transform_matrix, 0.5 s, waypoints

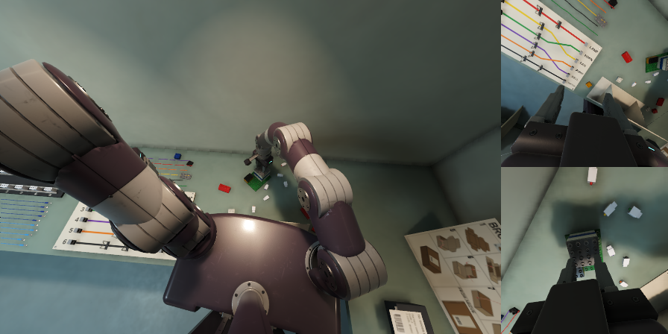R 483 55 105, 1 0 -100, -55 -83 0, 36. L 191 416 402, 0 0 -100, 49 -87 0, 74. Base. Head 12 60. Camera 7 16 929, 49 10 -87, 21 -98 0
right matrix: 0.834 -0.552 0.006 0.483 -0.552 -0.834 -0.003 0.055 0.007 -0.001 -1.000 0.105; gripper: 0.036
left matrix: 0.870 0.493 -0.003 0.191 0.493 -0.870 -0.003 0.416 -0.004 0.001 -1.000 0.402; gripper: 0.074
base: 0.000 0.000 0.000
head: 0.208 1.047

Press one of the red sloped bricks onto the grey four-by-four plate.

right matrix: 0.809 -0.586 -0.045 0.457 -0.585 -0.810 0.036 0.012 -0.057 -0.003 -0.998 0.105; gripper: 0.078
left matrix: 0.870 0.493 -0.004 0.191 0.493 -0.870 -0.004 0.416 -0.005 0.001 -1.000 0.402
